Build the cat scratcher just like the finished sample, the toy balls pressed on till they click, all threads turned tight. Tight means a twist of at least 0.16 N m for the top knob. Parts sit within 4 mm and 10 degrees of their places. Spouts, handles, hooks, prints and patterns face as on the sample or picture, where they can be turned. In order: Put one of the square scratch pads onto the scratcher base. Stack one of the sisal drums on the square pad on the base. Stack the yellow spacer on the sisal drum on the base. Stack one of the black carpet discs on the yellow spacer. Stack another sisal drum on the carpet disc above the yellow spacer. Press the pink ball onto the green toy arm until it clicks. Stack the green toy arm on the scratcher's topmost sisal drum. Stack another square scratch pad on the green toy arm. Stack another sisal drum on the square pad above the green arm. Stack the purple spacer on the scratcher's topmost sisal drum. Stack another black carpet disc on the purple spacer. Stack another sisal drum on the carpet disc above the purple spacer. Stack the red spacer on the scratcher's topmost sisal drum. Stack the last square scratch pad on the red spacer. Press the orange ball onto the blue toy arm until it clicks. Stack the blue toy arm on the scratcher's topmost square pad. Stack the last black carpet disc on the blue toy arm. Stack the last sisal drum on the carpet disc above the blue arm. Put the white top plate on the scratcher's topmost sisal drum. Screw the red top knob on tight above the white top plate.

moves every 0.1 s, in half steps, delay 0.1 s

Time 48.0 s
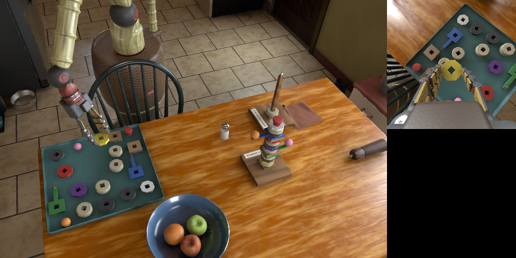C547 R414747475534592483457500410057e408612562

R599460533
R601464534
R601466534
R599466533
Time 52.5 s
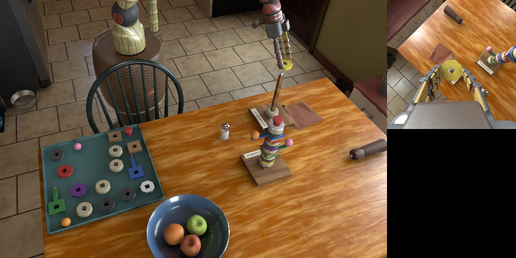C547 R596699532535592483457500410057e480608589

R496534499500500497500
R496540499
R496538502
R496532502
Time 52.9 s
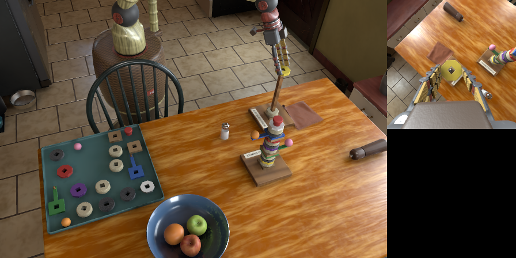C547 R595708532536592483457501410057e481609589

R497528500
R497530500
R497542500
R497560500
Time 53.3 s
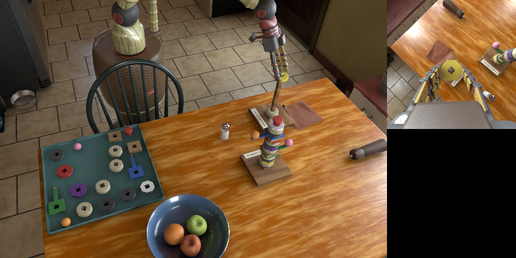C547 R595715532536592483457501410057e483611588

R497576500
R497582500
R496582502
R494584500500500500500
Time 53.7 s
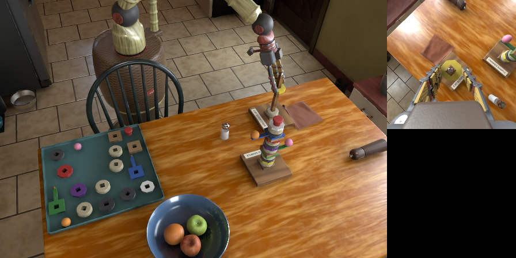C547 R595735532536592483457501410057e489619585

R497582500
R497582500
R496576502
R494568500
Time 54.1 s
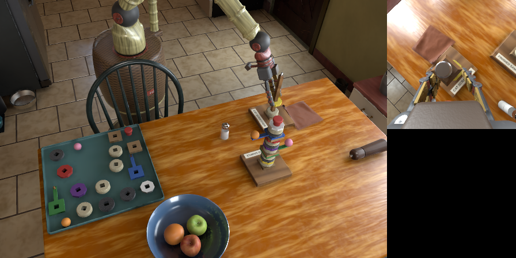C547 R595754532536592484457501410057e495627581

R496550502
R497528500500500500515
R497510500
R497498500
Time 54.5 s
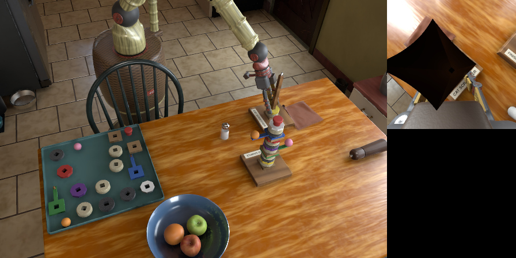C547 R595762532535592484457501410057e497631580

hold
hold
hold
hold
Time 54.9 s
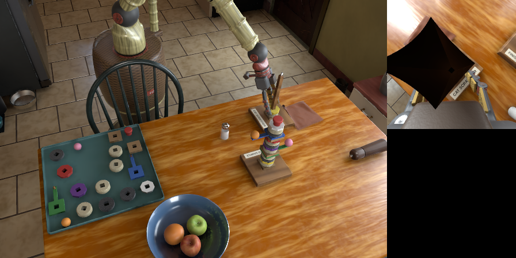C547 R595762532535592484457501410072e497632580

hold
hold
hold
R497494500
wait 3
R490488505
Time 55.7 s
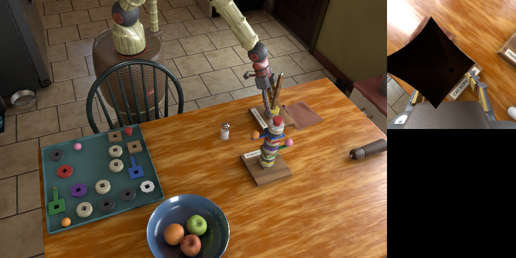C547 R595762532535592484457501410072e497631580

R477476511
R457458521
R438444527
R426432528
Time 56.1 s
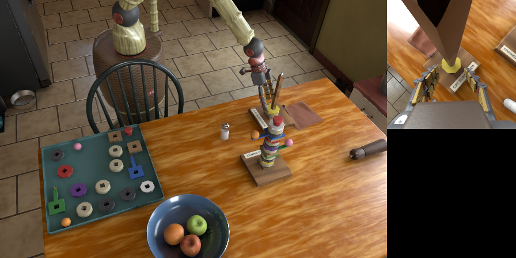C547 R587754535536592483457501410072e490623584

R420434517500500500497
R420448482
R423464445501502501500
R428478422501506501500
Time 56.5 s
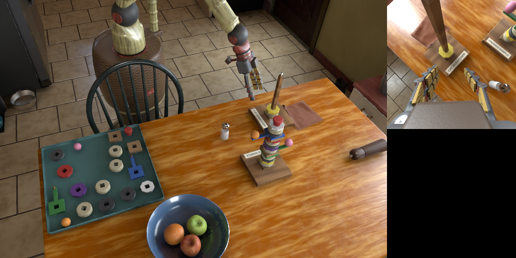C547 R570743532536592483456500410069e476612586

R432482414501508501500
R432484414501510501500
R433482413500512500500
R430486413499514501500
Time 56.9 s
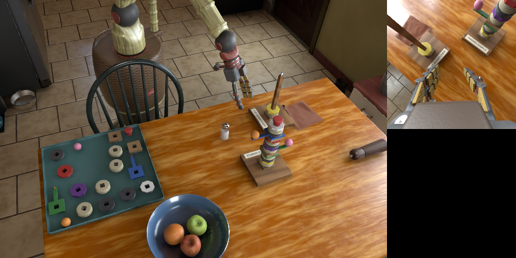C547 R558741515535592482451501413069e470611581

R429488415499514501500
R428488416497514500500
R426488415497514500500
R423492418499514501500
